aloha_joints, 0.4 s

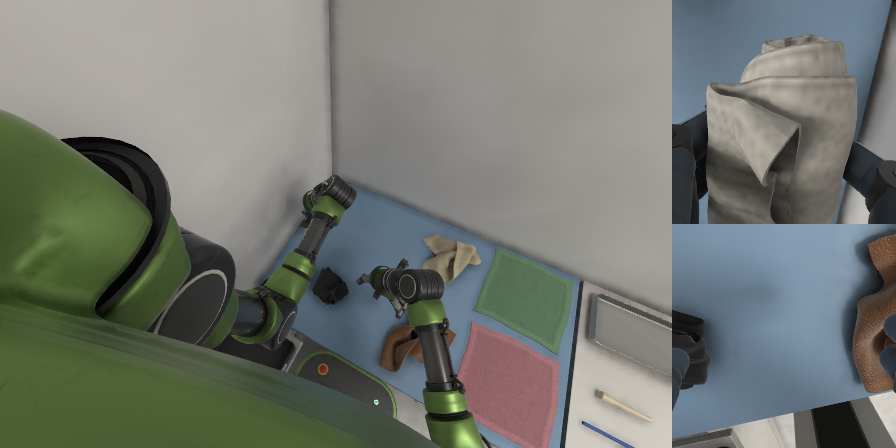R joints -35 -7 106 28 -71 133, 366 39 924, 0 -1 -100, -17 -98 1, 126, tips 0 -72 145, 12 71 147, -12 70 146. L joints 3 4 93 -40 -92 -98, 491 316 918, 0 0 -100, 4 100 0, 22, tips 0 20 145, 12 -19 147, -12 -20 147. Torso joints 767. Base. Head 29 60. Camera 92 33 1757, 44 24 -86, 48 -88 0
[0.058, 0.066, 1.626, -0.695, -1.600, -1.719, 0.17, 0.000, 0.020, 0.145, 0.012, -0.019, 0.147, -0.012, -0.020, 0.147, -0.615, -0.129, 1.855, 0.493, -1.236, 2.314, 1.00, 0.000, -0.072, 0.145, 0.012, 0.071, 0.147, -0.012, 0.070, 0.146, 0.767, 0.000, 0.000, 0.000, 0.501, 1.043]

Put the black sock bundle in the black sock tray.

[0.059, 0.066, 1.627, -0.695, -1.600, -1.719, 0.16, 0.000, 0.018, 0.145, 0.012, -0.018, 0.146, -0.012, -0.018, 0.146, -0.822, -0.001, 1.669, 0.403, -1.090, 2.486, 1.00, 0.000, -0.072, 0.145, 0.012, 0.071, 0.146, -0.012, 0.071, 0.146, 0.767, 0.000, 0.000, 0.000, 0.501, 1.043]
